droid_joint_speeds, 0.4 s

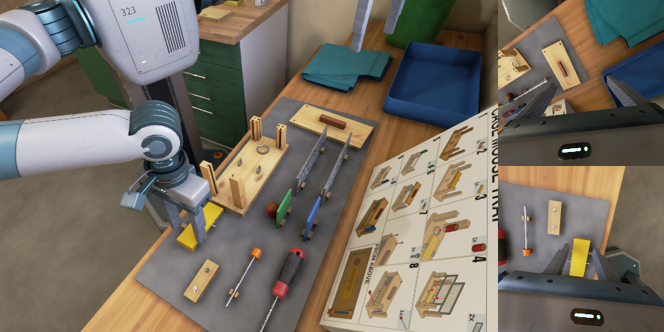R joints 95 41 -99 108 -92 87 -44, 588 -225 857, 3 -8 -100, -93 -36 0, 58. L joints 123 58 -107 102 -71 98 -137, 557 384 1058, 0 0 -100, 0 100 0, 128. Torso joints 617. Base. Camera 904 -269 1362, -55 38 -75, 63 78 -7

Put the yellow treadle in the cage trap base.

[-0.09, 0.01, -0.04, 0.01, -0.13, -0.07, 0.05, 0.55, 0.00, 0.00, 0.00, 0.00, 0.00, 0.00, 0.00, 0.00, 0.000, 0.000, 0.000, 0.000]
